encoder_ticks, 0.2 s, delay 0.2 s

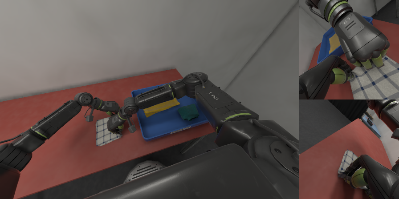R joints 74 18 -105 98 75 -36 -8, 365 84 27, 1 0 -100, -1 100 0, 0, tips 15 35 125, 23 51 126, 5 51 125, -13 49 123, -28 48 110. L joints 54 35 -68 85 89 -63 -52, 469 89 26, -1 2 -100, -1 100 2, 0, tips 17 -46 125, 20 -60 125, 4 -56 126, -13 -50 122, -28 -53 109. Torso joints 466. Base. Camera 96 -22 608, 59 -19 -78, -30 -96 0
2889,2250,855,3167,2907,1634,1956,0,15,35,125,23,51,126,5,51,125,-13,49,123,-28,48,110,2658,2442,1276,3014,3056,1336,1461,0,17,-46,125,20,-60,125,4,-56,126,-13,-50,122,-28,-53,109,466,0,0,2048

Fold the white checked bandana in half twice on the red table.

2880,2263,851,3166,2916,1642,1937,0,17,58,116,20,39,121,5,46,123,-13,48,122,-28,48,110,2651,2435,1274,3010,3048,1347,1460,1,17,-66,115,20,-48,121,5,-49,123,-13,-51,122,-28,-53,109,466,0,0,2048
